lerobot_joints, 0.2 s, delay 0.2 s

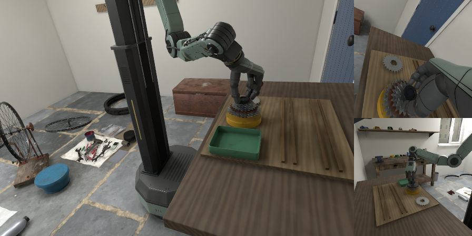R joints 47 26 80 39 -108 -86, 521 -293 962, 0 1 -100, 63 78 1, 43, tips 20 24 149, 31 87 150, 8 86 150, -14 50 68. Torso joints 766. Base. Camera 598 -1046 1298, -38 79 -48, 92 37 -12
{"j1.pos": 46.8, "j2.pos": 26.2, "j3.pos": 80.0, "j4.pos": 39.2, "j5.pos": -107.7, "j6.pos": -85.9, "grip.pos": 37, "thumb_x.pos": 20.5, "thumb_y.pos": 24.5, "thumb_z.pos": 148.6, "index_x.pos": 31.2, "index_y.pos": 86.8, "index_z.pos": 150.4, "middle_x.pos": 7.6, "middle_y.pos": 85.9, "middle_z.pos": 149.5, "ring_x.pos": -13.7, "ring_y.pos": 50.5, "ring_z.pos": 67.8, "t1.pos": 766.2, "forward.pos": 0.0, "left.pos": 0.0, "turn_left.pos": 0.0}

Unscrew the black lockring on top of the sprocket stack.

{"j1.pos": 46.2, "j2.pos": 14.2, "j3.pos": 98.3, "j4.pos": 31.0, "j5.pos": -90.6, "j6.pos": -51.1, "grip.pos": 40, "thumb_x.pos": 20.4, "thumb_y.pos": 22.9, "thumb_z.pos": 148.8, "index_x.pos": 31.1, "index_y.pos": 88.8, "index_z.pos": 150.3, "middle_x.pos": 7.6, "middle_y.pos": 87.0, "middle_z.pos": 149.5, "ring_x.pos": -13.7, "ring_y.pos": 48.5, "ring_z.pos": 74.4, "t1.pos": 766.2, "forward.pos": -0.1, "left.pos": 0.0, "turn_left.pos": 0.0}
